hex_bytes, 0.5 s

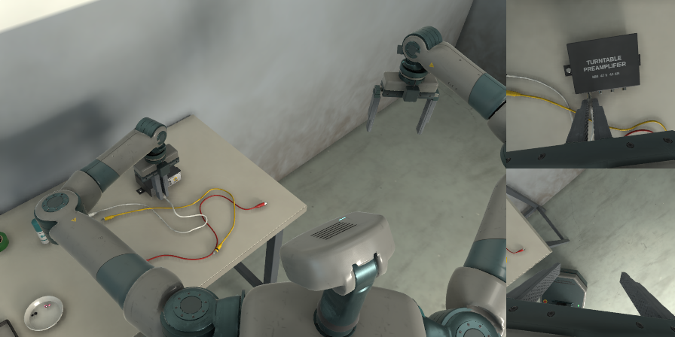R 414 827 951, 0 100 0, 100 0 -4, 128. L -256 1114 937, 1 100 -1, 74 0 68, 10. Camera 1943, 2 73 69, 100 -3 0

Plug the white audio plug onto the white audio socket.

7FE8047FF80080080000081B808801800800800FF9
